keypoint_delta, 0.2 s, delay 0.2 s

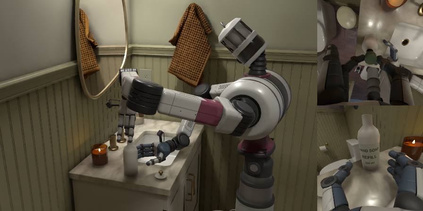R -75 653 1301, -77 6 -64, -64 0 77, 88, tips 0 -53 145, 23 52 147, 0 52 147, -23 52 146. L -121 509 1263, 0 100 0, 18 0 98, 24, tips 0 23 144, 23 -84 143, 0 -19 146, -23 -84 143. Camera 851, 0 30 95, 100 0 0

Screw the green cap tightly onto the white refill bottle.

R473507478491501511509502490t500509500i500493500m500493500r500493500 L500500500497500485502500514t500485495i500496497m500521492r500496497
